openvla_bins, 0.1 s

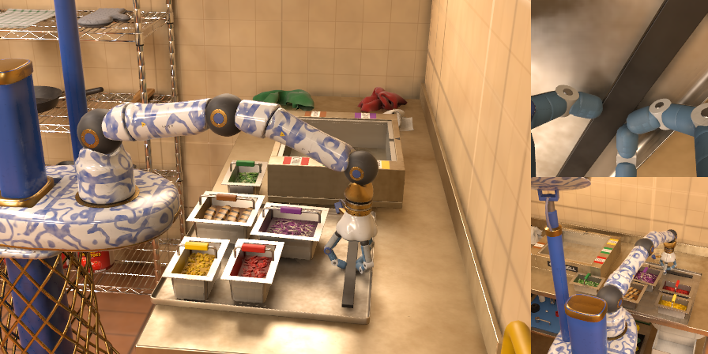R 203 210 1555, -1 92 40, 99 7 -15, 18, tips 0 -24 132, 7 12 128, -7 12 127. Base. Camera 814, -1 -92 -40

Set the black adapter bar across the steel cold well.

128 121 125 128 128 128 5 128 128 128 128 128 128 128 128 128 128 128 128
